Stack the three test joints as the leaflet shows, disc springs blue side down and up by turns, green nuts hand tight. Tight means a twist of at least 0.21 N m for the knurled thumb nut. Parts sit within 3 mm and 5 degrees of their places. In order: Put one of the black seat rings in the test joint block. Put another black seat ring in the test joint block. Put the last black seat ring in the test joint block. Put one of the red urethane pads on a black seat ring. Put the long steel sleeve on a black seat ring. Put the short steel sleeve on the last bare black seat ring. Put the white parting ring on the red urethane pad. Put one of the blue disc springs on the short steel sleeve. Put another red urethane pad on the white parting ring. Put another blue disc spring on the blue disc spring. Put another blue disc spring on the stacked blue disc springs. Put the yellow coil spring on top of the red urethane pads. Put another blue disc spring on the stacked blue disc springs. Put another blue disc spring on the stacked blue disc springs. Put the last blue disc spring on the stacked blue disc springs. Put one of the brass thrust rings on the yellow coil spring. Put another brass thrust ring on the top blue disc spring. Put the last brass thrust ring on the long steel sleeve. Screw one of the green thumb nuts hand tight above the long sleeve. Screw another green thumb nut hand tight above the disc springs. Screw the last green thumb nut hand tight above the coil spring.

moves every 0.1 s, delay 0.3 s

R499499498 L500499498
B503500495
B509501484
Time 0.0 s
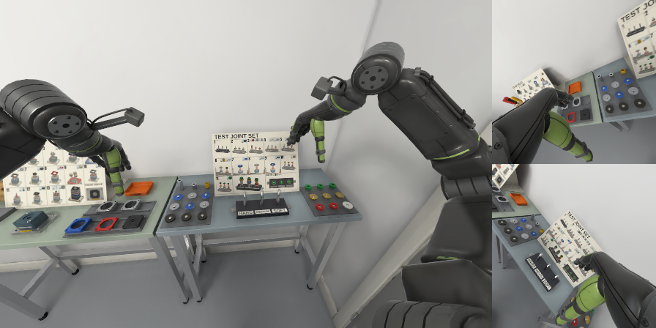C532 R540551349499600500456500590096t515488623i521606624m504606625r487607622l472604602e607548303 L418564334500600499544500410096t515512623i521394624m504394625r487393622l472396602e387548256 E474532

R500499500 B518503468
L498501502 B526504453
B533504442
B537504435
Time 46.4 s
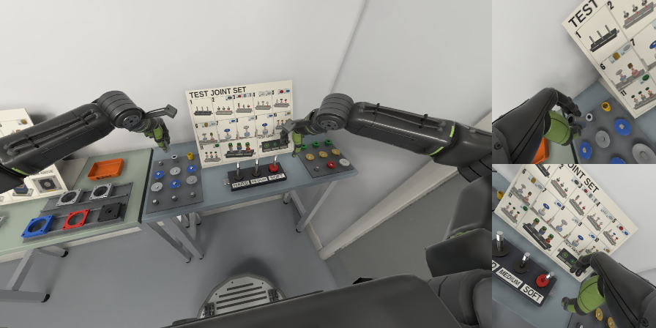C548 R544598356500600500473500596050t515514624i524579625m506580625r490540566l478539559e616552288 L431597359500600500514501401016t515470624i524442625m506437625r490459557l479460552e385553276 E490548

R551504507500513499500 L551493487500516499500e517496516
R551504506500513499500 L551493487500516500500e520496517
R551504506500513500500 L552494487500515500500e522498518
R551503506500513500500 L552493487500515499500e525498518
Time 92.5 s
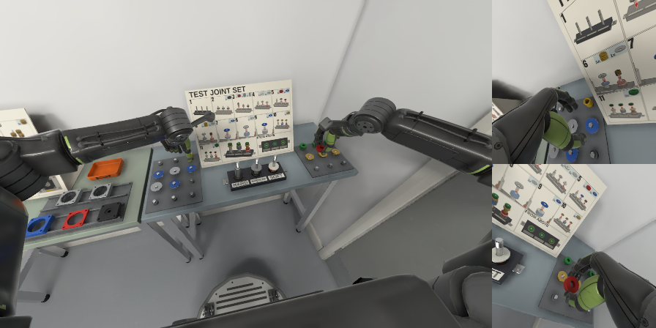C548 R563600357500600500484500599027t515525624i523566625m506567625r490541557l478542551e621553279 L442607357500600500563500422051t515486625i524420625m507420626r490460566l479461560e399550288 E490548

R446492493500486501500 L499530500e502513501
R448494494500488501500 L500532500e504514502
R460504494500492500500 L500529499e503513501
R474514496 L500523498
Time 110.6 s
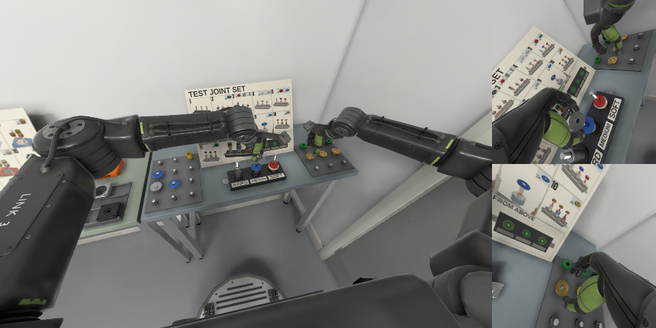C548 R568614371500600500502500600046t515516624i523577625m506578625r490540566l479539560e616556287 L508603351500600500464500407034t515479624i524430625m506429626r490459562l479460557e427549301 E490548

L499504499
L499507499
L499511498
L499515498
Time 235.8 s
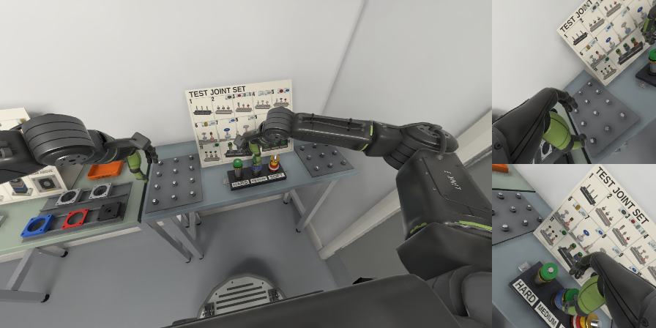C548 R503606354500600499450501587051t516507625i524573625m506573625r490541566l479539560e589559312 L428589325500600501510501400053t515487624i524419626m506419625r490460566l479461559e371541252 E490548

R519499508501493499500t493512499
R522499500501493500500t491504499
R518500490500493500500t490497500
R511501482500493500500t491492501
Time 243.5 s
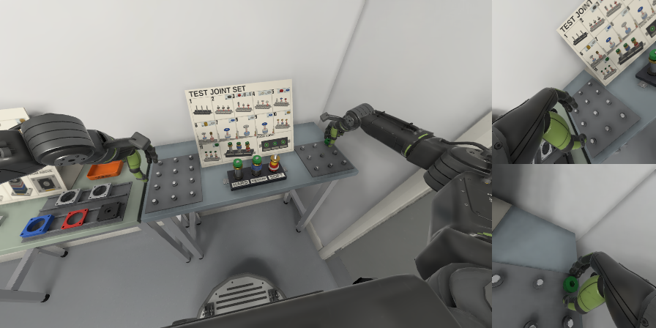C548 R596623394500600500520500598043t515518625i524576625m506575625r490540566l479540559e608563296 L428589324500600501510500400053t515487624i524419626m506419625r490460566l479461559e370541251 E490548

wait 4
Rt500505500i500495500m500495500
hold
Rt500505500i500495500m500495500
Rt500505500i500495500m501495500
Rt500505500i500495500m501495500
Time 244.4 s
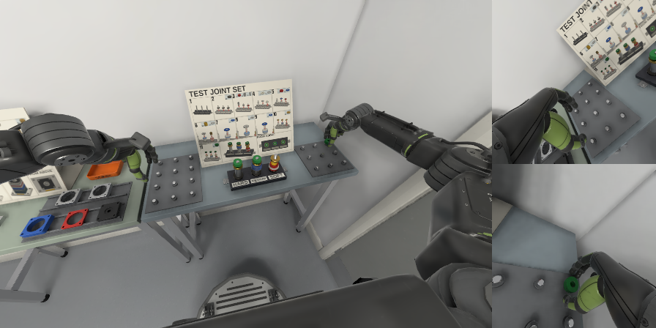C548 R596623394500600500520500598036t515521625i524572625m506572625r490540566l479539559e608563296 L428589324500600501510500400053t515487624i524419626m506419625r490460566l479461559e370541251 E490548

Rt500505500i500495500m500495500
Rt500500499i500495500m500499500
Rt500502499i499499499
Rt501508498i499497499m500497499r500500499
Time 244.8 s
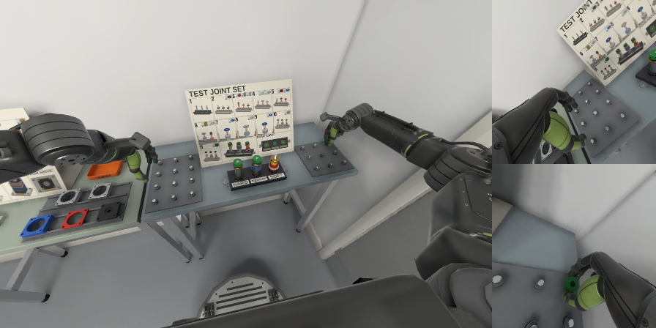C548 R596623394500600500520500598027t515525625i524567626m507567626r490540566l479539559e608563296 L428589324500600501510501400053t515487624i524419626m506419625r490460566l479461559e370541251 E490548

Rt501514497i499496498m500494498r500500497l500500497
R500493499t501512498
R500484499r500500497
R499471499t501510498i499495499r500500497l501501498
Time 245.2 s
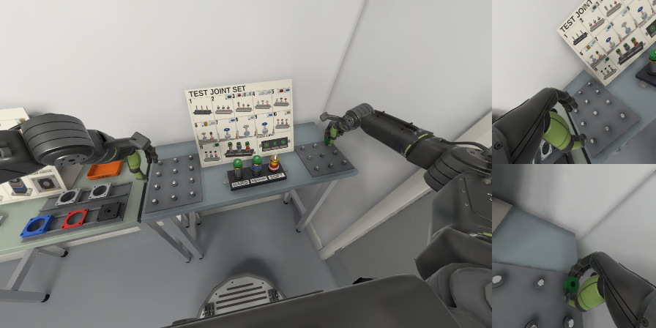C548 R596623394500600500520500598026t515526624i524566625m507567625r490540565l479540559e608563296 L428589324500600501510500400053t515487624i524419626m506419625r490460566l479461559e370541251 E490548

R498460498l501501498e503484500
R491457493500499500500r500500497l501501498
R478463486500496500500r500500497l500500498
R466473480500492500500t501512497i499494499m499493498l500500498
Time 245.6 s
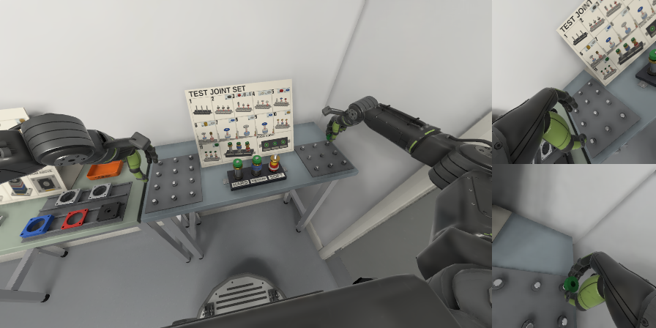C548 R596612394500600500520500598025t515527624i524566625m507567625r490540561l479540555e609559296 L428589324500600501510500400053t515487624i524419626m506419625r490460566l479461559e370541251 E490548

R459483476500488500500t501514496m499493497r500501498l500500498
R456491473499486500500i499493498m499492497r500501498l500501498
R456493473499485501500
R455493473500485501500r499501499e503496497
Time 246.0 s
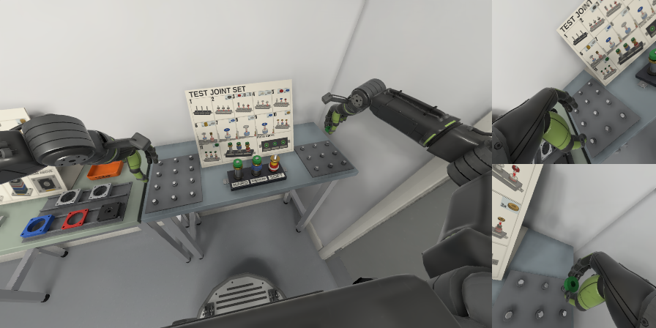C548 R583601387501600501509499600025t515527624i523566625m506567625r490540558l479541553e613555292 L428590324500600501510500400053t515487624i524419626m506419625r490460566l479461559e370541251 E490548

R455494473500486500500
R455493473499486500500
R455493473499486501500r500502499
R456493473500485501500
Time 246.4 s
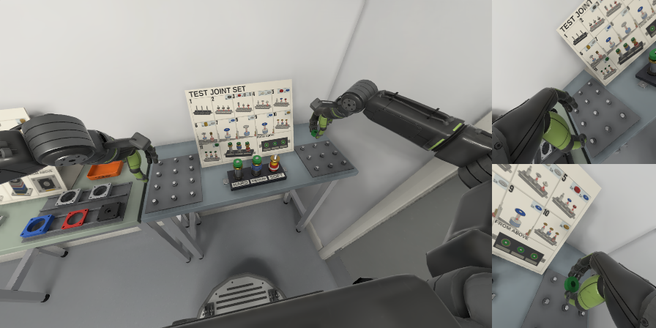C548 R564598376501600501487499599024t515527624i523566625m506566625r490541557l478541551e614554291 L428589324500600500510500400053t515487624i524419626m506419625r490460566l479461559e370541251 E490548

R456493473500485500500
R456493473499487500500e489497512
R456493473499490500500e487496514
R462500477500494501500e487499513
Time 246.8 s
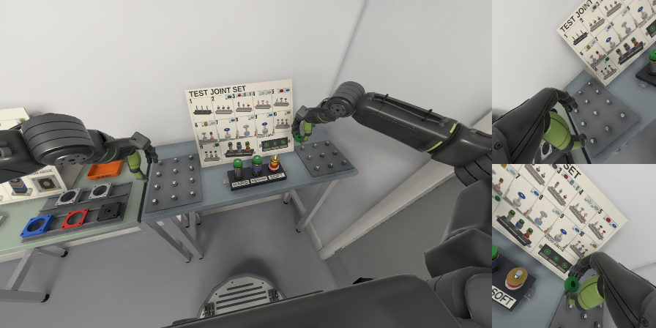C548 R545596364500600501466500594024t515527624i523566625m506566625r490543556l478542551e612554293 L428589324500600501510500400053t515487624i524419626m506419625r490460566l479461559e370541251 E490548

R472510483
R484513489
R494510495
R499505498t500514496
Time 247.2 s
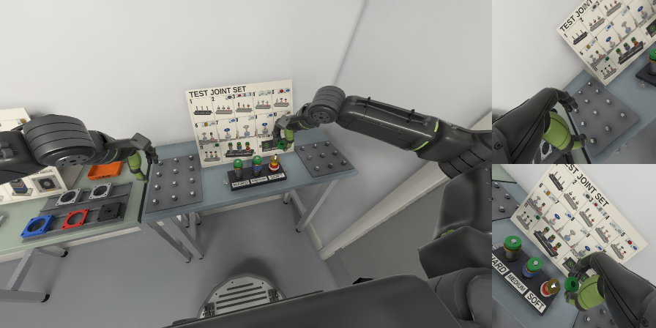C548 R529596355500600500457500590024t515527624i523566625m506566625r490543556l478542551e608554298 L429590324500600500510500400053t515487624i524419626m506419625r490460566l479461559e371541251 E490548

hold
hold
hold
hold
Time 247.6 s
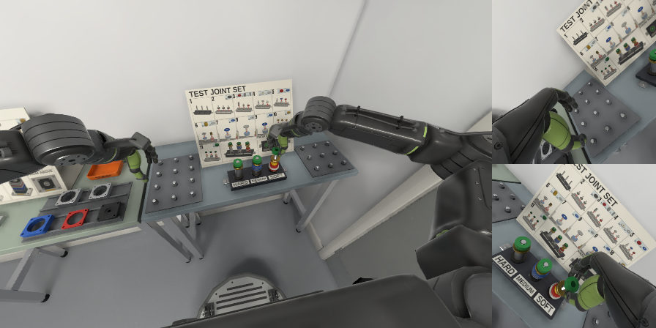C548 R527600354500600500457500590024t514527624i523565625m506566625r490543556l478542551e607556298 L428589324500600501510501400053t515487624i524419626m506419625r490460566l479461559e370541251 E490548

hold
R502499500
hold
hold
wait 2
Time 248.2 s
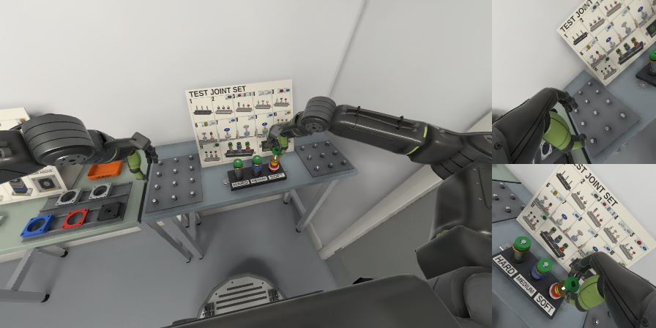C548 R527600354500600500457500590024t514527624i523565625m506566625r490543556l478542551e607556298 L428589324500600501510500400053t515487624i524419626m506419625r490460566l479461559e371541251 E490548

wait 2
R500500499
R499502499
R499504499
R500505499
R501507498
R501508498
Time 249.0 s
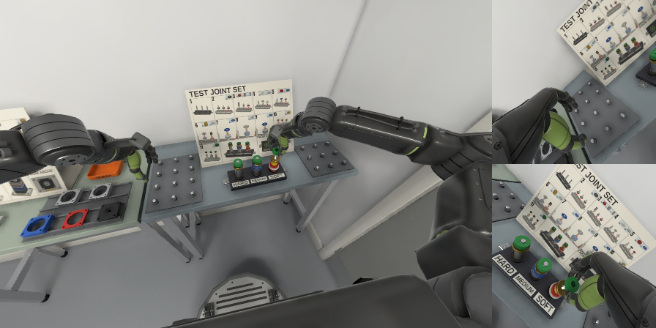C548 R527601354500600500457500590024t514527624i523565625m506566625r490543556l478542551e607556298 L428589324500600501510501400053t515487624i524419626m506419625r490460566l479461559e371541251 E490548

R500505499
hold
hold
R500500499t501511498i500496499m500494498
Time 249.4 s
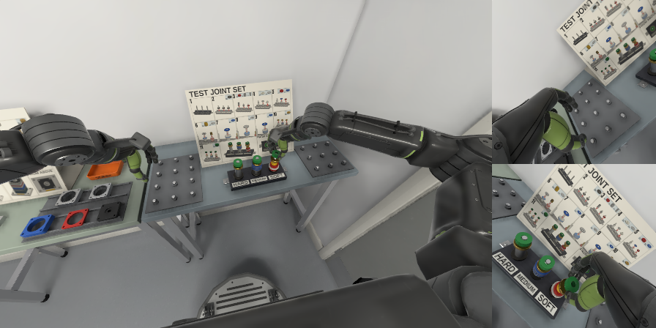C548 R527604354500600500457500590024t514527624i523565625m506566625r490543556l478542551e607558298 L428589324500600501510500400053t515487624i524419626m506419625r490460566l479461559e371541251 E490548

R500501499t500504500i500499500m500498500
Rt500499500i500501500m500501500
R500501499t500497500i500503500m500503500
R497501501t500495500i500505500m500505500
R493499504t500496500
R487498506
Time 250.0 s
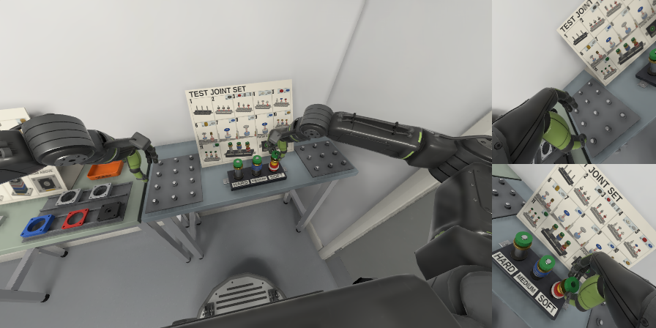C548 R527604354500600500457500590028t514524624i524567625m506568625r490543556l478542551e607558298 L428589324500600501510501400053t515487624i524419626m506419625r490460566l479461559e371541251 E490548

R483498508t501500499
R486498513t502504499
R492498518t501508499
R501498520t499512499
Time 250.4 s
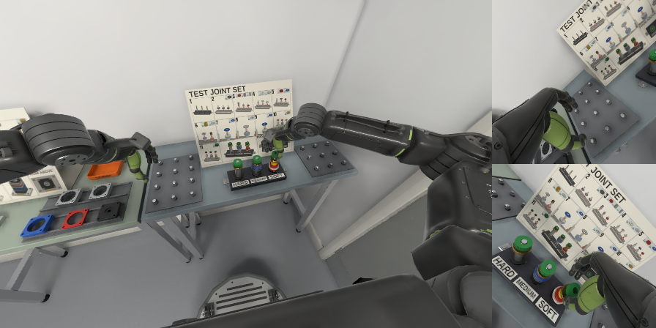C548 R522605357500600499457500590043t513513625i524571625m506572625r490543556l478542551e603558302 L428589324500600501510501400053t515487624i524419626m506419625r490460566l479461559e370541251 E490548

R510499518t495513499
R519499511t492509499
R523500502t491504499
R520500493t492498500
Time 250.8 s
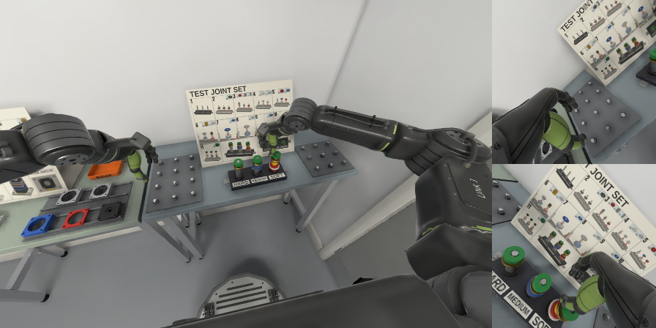C548 R521604364500600500457500590034t520523624i524571625m506572625r490543556l478542551e600559305 L429590325501600501510500400053t515487624i524419626m506419625r490460566l479461559e371541251 E490548

R515500485t494494500e513497489
R506499482t497493501e511496491
R497499482t500492501
R489499486t502494501
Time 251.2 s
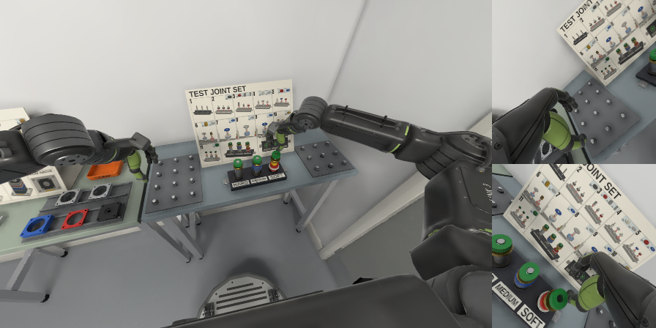C548 R528605362500600500457500590028t510528623i524571625m506572625r490543556l478542551e605558300 L428590324500600501510501400053t515487624i524419626m506419625r490460566l479461559e370541251 E490548

R483499491t505494501
R480499499t507498501
R481499506t509502501
R487499514t509508501
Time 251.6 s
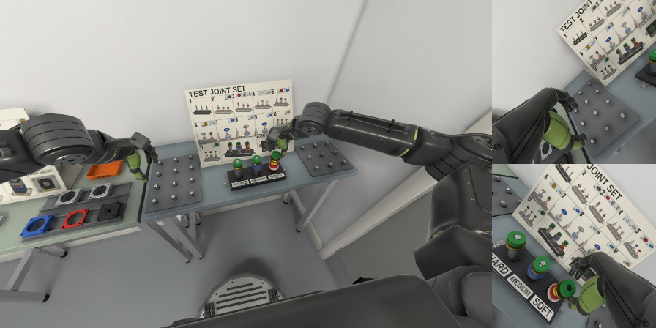C548 R525605357500600500457500590040t506516623i524571625m506572625r490543556l478542551e605558300 L428589324500600501510501400053t515487624i524419626m506419625r490460566l479461559e370541251 E490548

R495499519t506513500
R506499519t501516499
R515499516t496515498
R521499507t493510498
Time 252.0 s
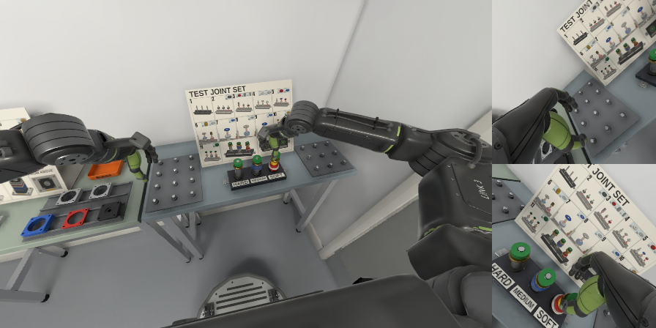C548 R520605361500600499457500590045t520511625i524571625m506572625r490543556l478542551e600558305 L428589325500600501510501400053t515487624i524419626m506419625r490460566l479461559e371541252 E490548

R522500497t491503499
R518500489t491497501
R511500483t493492502
R501501480t496488502
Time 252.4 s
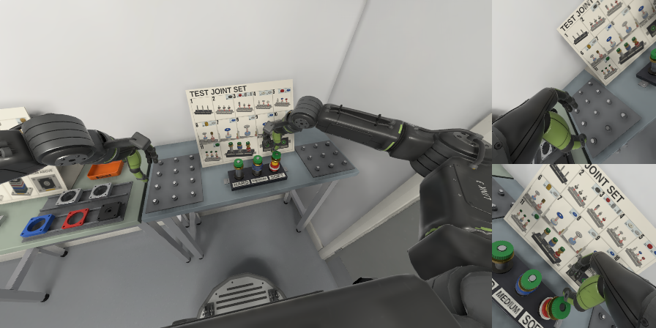C548 R526604364500600500457500590024t518532622i524571625m506572625r490543556l478542551e603558302 L429590324500600500510500400053t515487624i524419626m506419625r490460566l479461559e371541251 E490548

R492500482t500488502
R485500488t503489502e493498506
R480499495t507493502
R481499504t509498501
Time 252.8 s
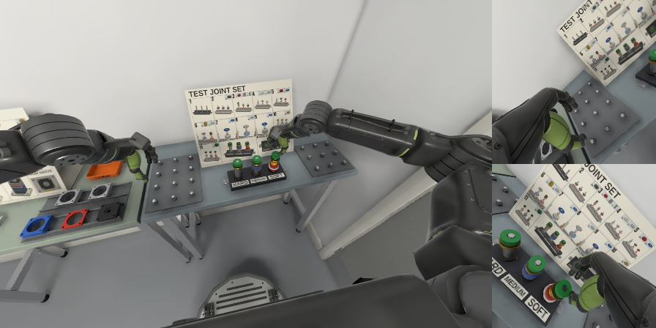C548 R528605358500600500457500590033t506524623i524571625m506572625r490543556l478542551e606558299 L428589324500600501510501400053t515487624i524419626m506419625r490460566l479461559e370541251 E490548

R484500512t510504500
R493499517t507510500
R502499519t503514499
R512499516t497515499
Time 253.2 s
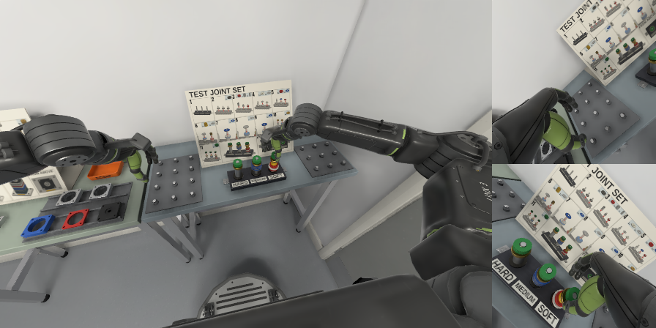C548 R521606359500600499457500590049t515508625i524571625m506572625r490543556l478542551e601559304 L428590325500600501510501400053t515487624i524419626m506419625r490460566l479461559e370541252 E490548

R519499511t494511499
R522499502t492506499
R521500492t490499500
R514501485t490494501
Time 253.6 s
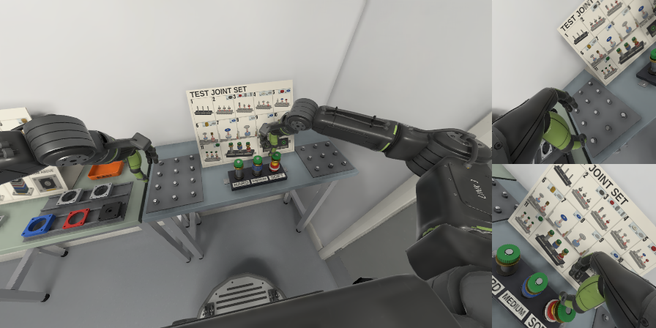C548 R524605364500600500457500590030t523527623i524571625m506572625r490543556l478542551e601559303 L429590324501600500510500400053t515487624i524419626m506419625r490460566l479461559e371541251 E490548

R506501480t492489502
R495501481t497487502
R487500485t501488502
R482499492t505491501
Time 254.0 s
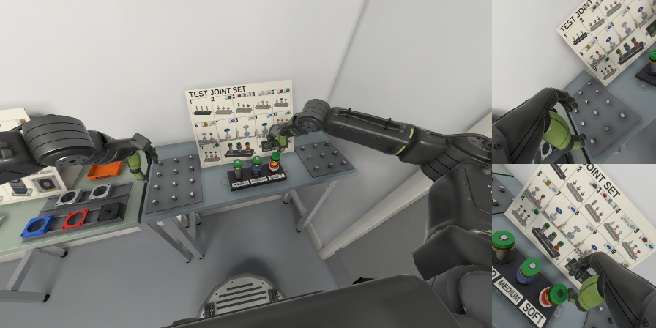C548 R529605360500600500457500590027t509529622i524571625m506572625r490543556l478542551e606559299 L428590324500600501510501400053t515487624i524419626m506419625r490460566l479461559e370541251 E490548

R480499500t507496501
R483499509t509502501e484499513
R489499516t509507500e488497510
R498499519t505513500
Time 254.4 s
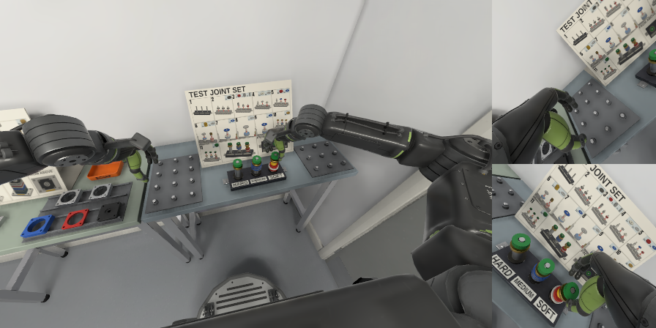C548 R523606357500600500457500590045t507511624i524571625m506572625r490543556l478542551e603559302 L428590324500600501510501400053t515487624i524419626m506419625r490460566l479461559e370541251 E490548

R508499519t500517499
R516499514t495516499
R522499506t493511498
R522500496t490503499
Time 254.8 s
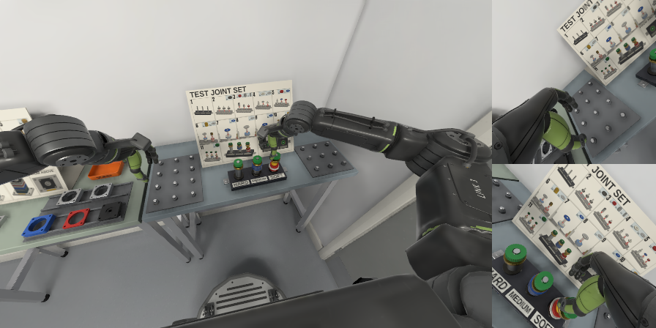C548 R521606363500600499457500590040t524516624i524571625m506572625r490543556l478542551e600559305 L429590325501600501510501400053t515487624i524419626m506419625r490460566l479461559e371541252 E490548

R518501487t490497500
R509501481t491492501
R499501480t495489502
R490500484t499488502
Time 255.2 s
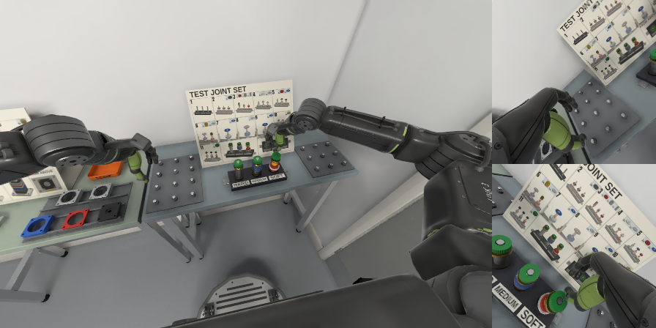C548 R528606362500600500457500590023t514533621i524571625m506572625r490543556l478542551e605558300 L428590324500600500510500400053t515487624i524419626m506419625r490460566l479461559e371541251 E490548

R484500489t503489502
R479500497500497500500t507493502
R479499504500494500500t510498502
R485499512500493500500t511505501
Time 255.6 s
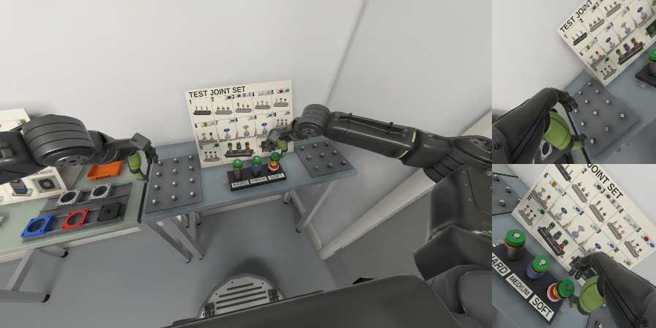C548 R526606357500600500457500590038t504518623i524571625m506572625r490543556l478542551e605559300 L428590324500600501510501400053t515487624i524419626m506419625r490460566l479461559e370541251 E490548

R492499517500493500500t508512500
R502499518501493500500t503516499
R511499516501493500500t497518499
R519499509501493500500t494513499
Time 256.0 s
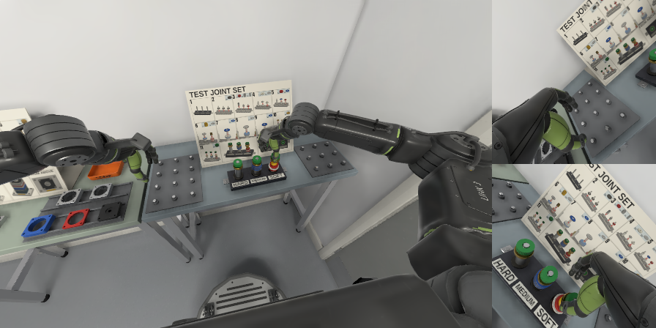C548 R520606360500600499448501586049t520508625i524571625m506572625r490543556l478542551e600560304 L428590325500600501510501400053t515487624i524419626m506419625r490460566l479461559e371541252 E490548

R522499500501492500500t491505500
R519501489500492500500t489498500e515496488
R512502482500493500500t489491501
R504501477500493500500t492485502
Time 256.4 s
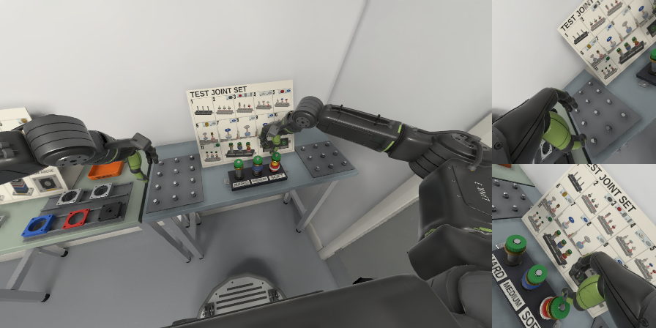C548 R525606364500600500440500580023t521533622i524571625m506572625r490543556l478542551e604559301 L429590324501600500510500400053t515487624i524419626m506419625r490460566l479461559e371541251 E490548

R498500476500493500500t498483503
R500502480t503477505
R504502485498498500500t509472506
R504504490t513474505
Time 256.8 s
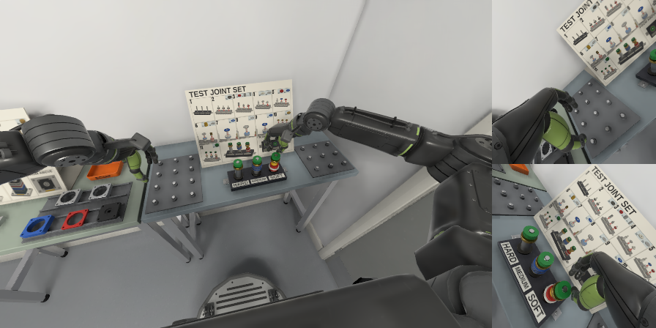C548 R527605357500600502432499573017t503539618i524571625m506572625r490543556l478542551e608558297 L428590324500600500510500400053t515487624i524419626m506419625r490460566l479461559e371541250 E490548

Rt508495501i500501500m500501500r500499502l500499502
R500500501t504505500r500499504l501497503
Rt501509500i500502500r500499503l500498505
Rr500499506
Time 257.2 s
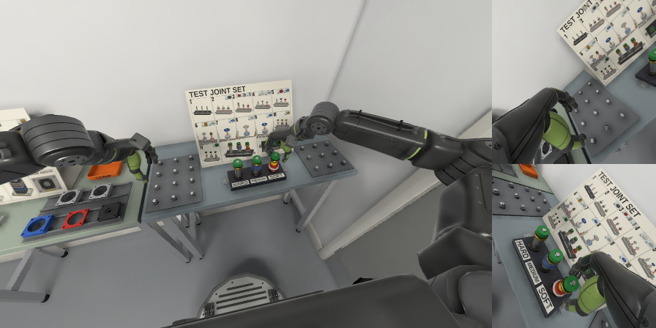C548 R528606354500600500431500572045t513511625i524571625m506572625r490543556l478541551e609558296 L428589324500600501510501400053t515487624i524419626m506419625r490460566l479461559e370541251 E490548

Rt500503500r500499505
Rt501506500i500496500m501495500r500499506l501500504
hold
Rt500505500i500496500m500495500
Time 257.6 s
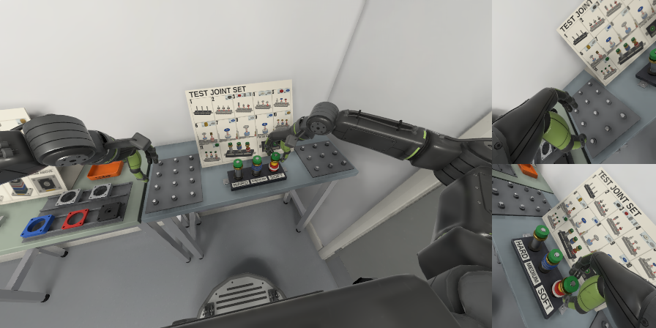C548 R528606354500600500431500572038t514520625i524573625m506573625r490541563l478539556e609558296 L428590324500600500510500400053t515487624i524419626m506419625r490460566l479461559e371541251 E490548

Rt500505500i500496500
Rt500505500i500496500m500500499
Rt500500499i500496500
Rt501511497i499496499m500494498r500500499l500500499
